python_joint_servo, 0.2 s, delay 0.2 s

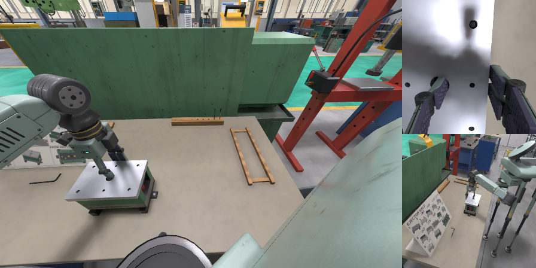R joints -71 107 66 122 63 101 -114, 583 37 139, 0 0 -100, 84 -54 0, 53. Torso joints 618. Base. Camera 224 -48 504, 61 -42 -67, -57 -82 0
arm.servo_j([-1.247, 1.863, 1.148, 2.132, 1.094, 1.755, -1.995])
arm.gripper.move(0.053)
torso.move(0.618)
base.move(0.000, 0.000, 0.000)

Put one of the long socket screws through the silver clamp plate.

arm.servo_j([-1.239, 1.888, 1.124, 2.103, 1.062, 1.779, -1.991])
arm.gripper.move(0.055)
